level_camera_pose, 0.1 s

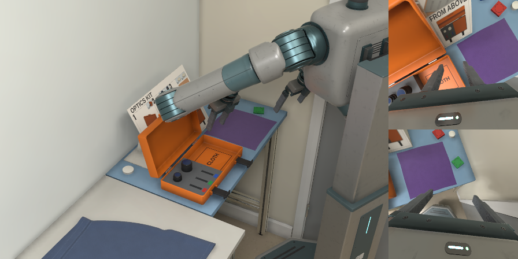R 411 1194 1872, -23 91 35, 83 0 56, 128. L 91 1222 1760, -22 94 26, 77 0 64, 62. Base. Camera 1337, 0 58 82, 100 0 0
R603799718477591535583500556128 L523805690478594526577500564062 B500500500

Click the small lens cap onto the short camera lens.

R603798718477591535583500556128 L531806708482593532587500550062
